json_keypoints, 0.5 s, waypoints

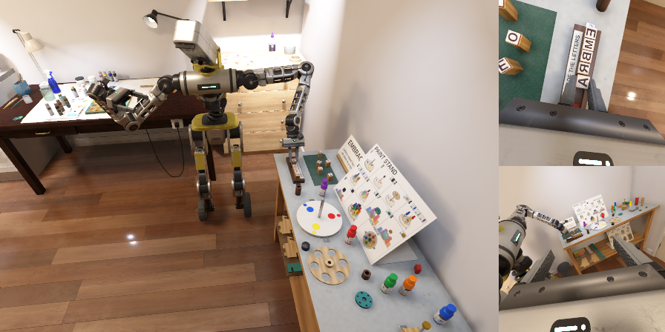R 317 -305 414, 31 93 -19, 95 -32 -3, 110. L 369 418 59, 48 0 -88, 0 -100 0, 21. Base. Camera 1468 98 983, -76 6 -65, 9 100 -2
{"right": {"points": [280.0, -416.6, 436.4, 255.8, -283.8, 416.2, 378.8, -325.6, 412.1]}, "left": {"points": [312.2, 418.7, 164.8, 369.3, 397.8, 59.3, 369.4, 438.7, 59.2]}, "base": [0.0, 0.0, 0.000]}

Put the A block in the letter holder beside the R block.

{"left": {"points": [313.7, 418.5, 157.8, 370.9, 402.7, 52.3, 370.7, 434.5, 52.2]}}
